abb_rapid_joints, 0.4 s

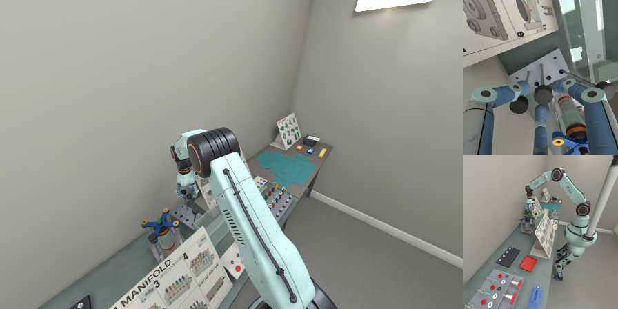R joints 13 40 78 1 57 -145, 576 -137 206, 0 0 -100, -65 76 0, 39, tips 0 -28 146, 24 13 147, -24 14 146. Torso joints 309. Base. Camera 30 143 804, 57 -63 -53, -74 -67 0
MoveAbsJ [13.3,40.2,77.6,1.5,57.0,-144.5], vmax, fine, tool0;
g_MoveTo 39.0;
Set_thumb [0.0,-27.5,146.1];
Set_index [23.8,13.4,146.6];
Set_middle [-24.0,13.6,146.5];
Set_torso [309.3];
Set_base [0.0,0.0,0.0];

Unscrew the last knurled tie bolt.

MoveAbsJ [11.2,35.1,79.5,1.1,60.1,-130.6], vmax, fine, tool0;
g_MoveTo 39.1;
Set_thumb [0.0,-27.6,146.0];
Set_index [23.8,13.6,146.6];
Set_middle [-24.6,14.2,146.5];
Set_base [-0.1,0.0,0.0];
